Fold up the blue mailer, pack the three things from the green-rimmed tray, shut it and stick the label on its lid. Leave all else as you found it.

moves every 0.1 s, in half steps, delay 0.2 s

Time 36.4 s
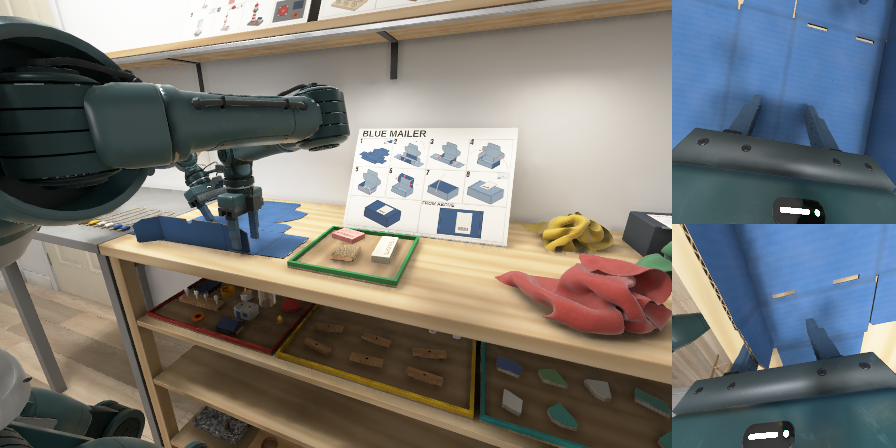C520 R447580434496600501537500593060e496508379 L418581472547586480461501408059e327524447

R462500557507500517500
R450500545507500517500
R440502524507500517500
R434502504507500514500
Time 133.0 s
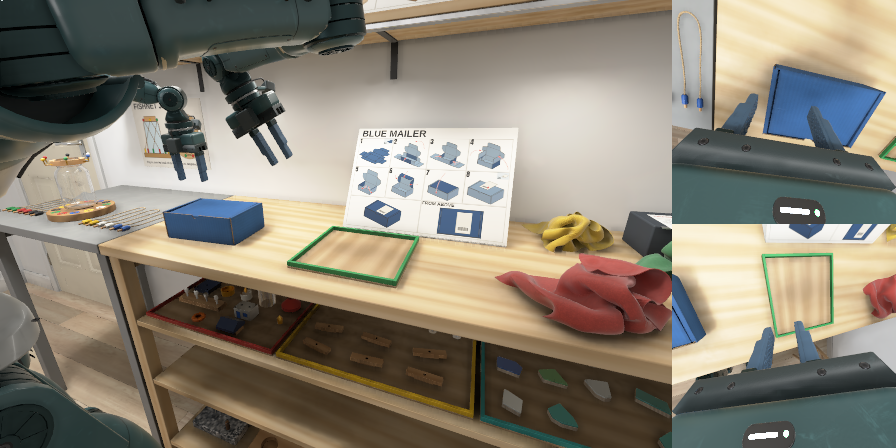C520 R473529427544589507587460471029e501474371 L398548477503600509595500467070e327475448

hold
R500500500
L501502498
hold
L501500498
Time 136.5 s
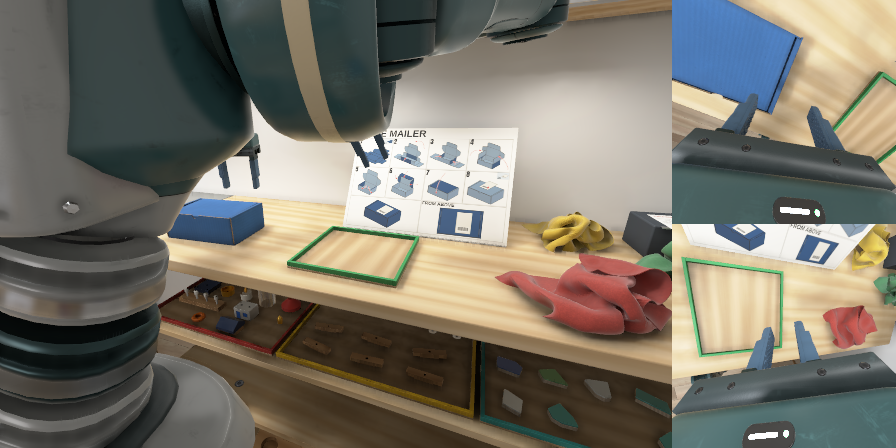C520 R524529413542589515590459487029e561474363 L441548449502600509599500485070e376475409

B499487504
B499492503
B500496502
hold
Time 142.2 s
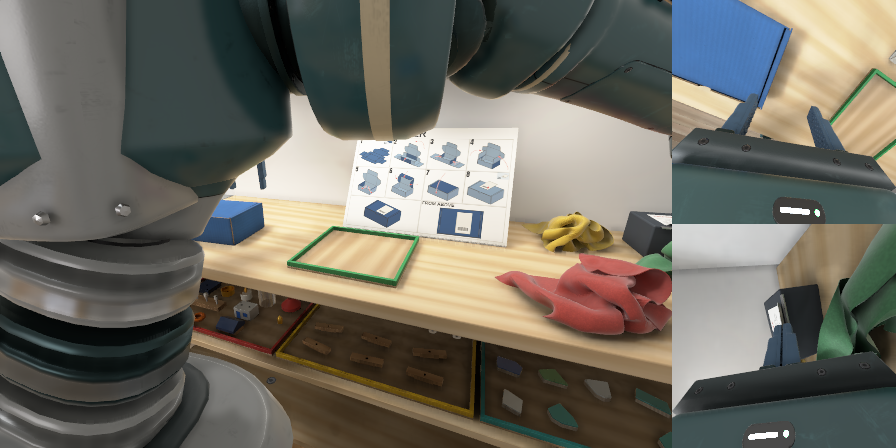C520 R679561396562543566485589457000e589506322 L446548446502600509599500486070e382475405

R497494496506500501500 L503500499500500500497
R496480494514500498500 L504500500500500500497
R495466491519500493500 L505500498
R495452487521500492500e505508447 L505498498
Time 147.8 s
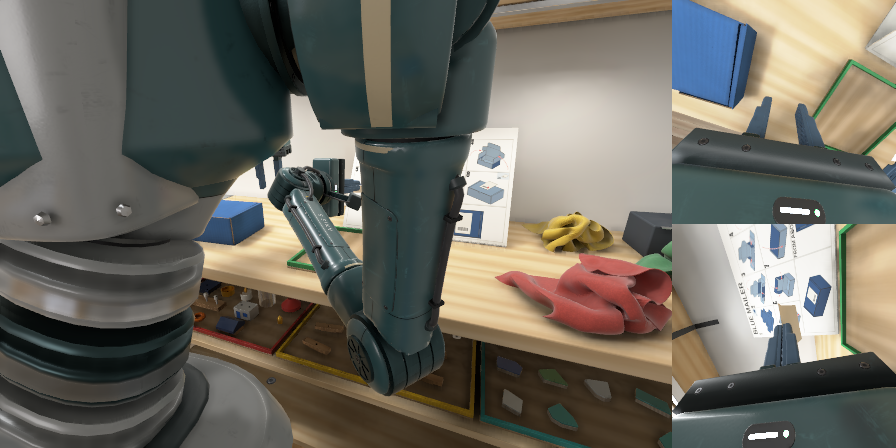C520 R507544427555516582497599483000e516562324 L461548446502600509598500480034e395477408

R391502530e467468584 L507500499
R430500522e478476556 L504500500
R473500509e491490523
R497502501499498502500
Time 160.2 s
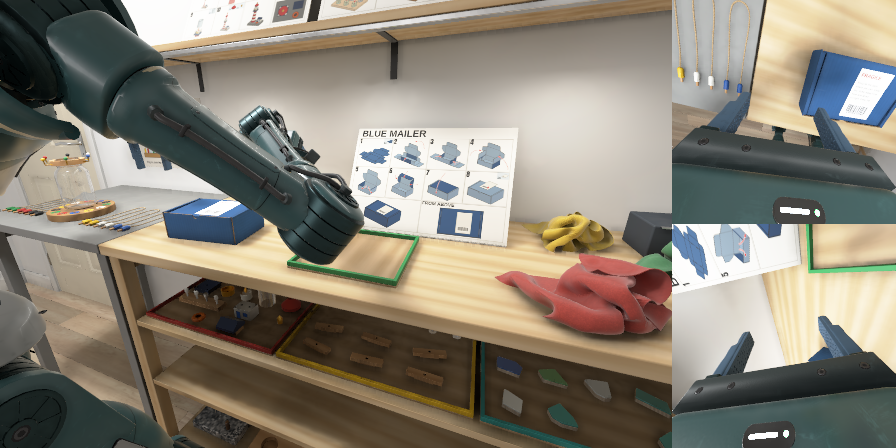C520 R482544445525562574480579442090e497535340 L374538473503600508594500467090e303470441

hold
hold
R498502499
hold
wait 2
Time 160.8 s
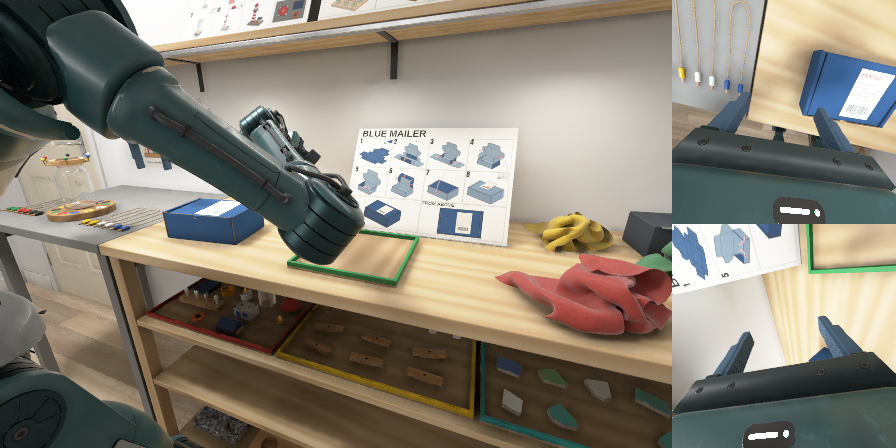C520 R481544445526562575480579442090e497535340 L374538473503600508594500467090e303470441

hold
hold
hold
hold
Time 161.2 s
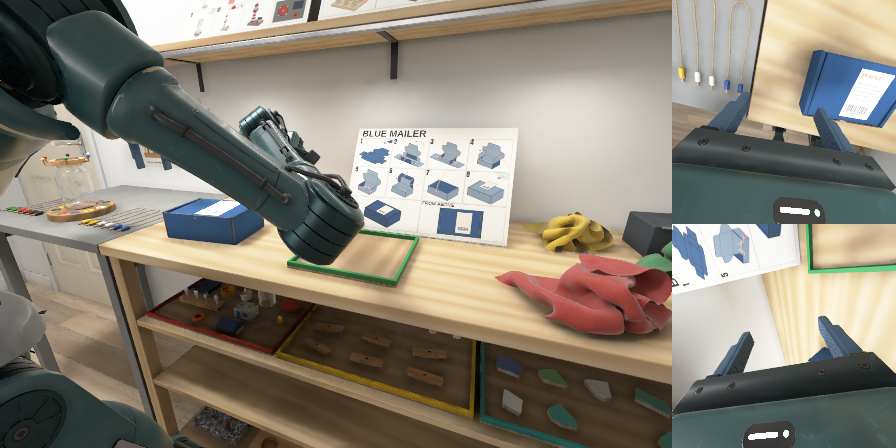C520 R481544445526562575480579442090e497535340 L374538473503600508594500467090e303470441

hold
hold
hold
hold
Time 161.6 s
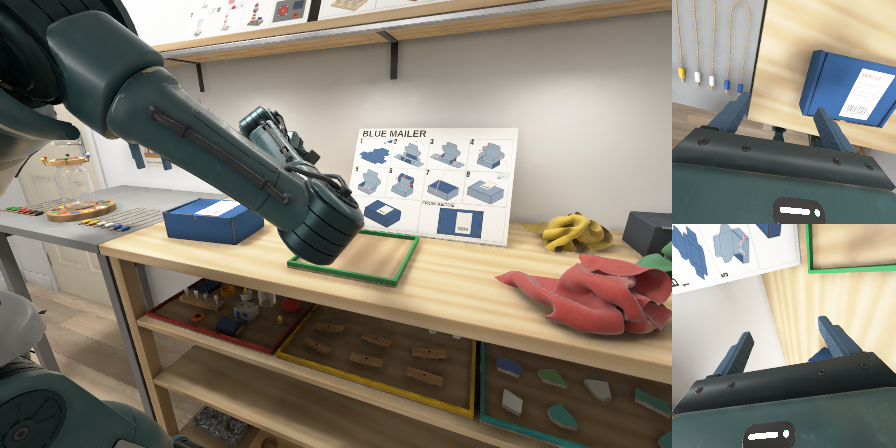C520 R481544445526562575480579442090e497535340 L374538473503600508594500467090e303470441

done
